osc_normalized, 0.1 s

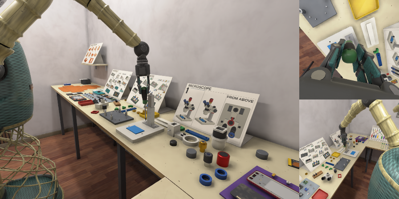R 801 -276 214, 3 -11 -99, 91 -42 8, 30. Base. Camera 461 -1110 393, 40 88 -25, 91 -41 2

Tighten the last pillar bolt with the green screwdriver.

[0.001, -0.003, -0.001, 0.000, 0.039, 0.341, 0.68, 0.000, 0.000, 0.000]
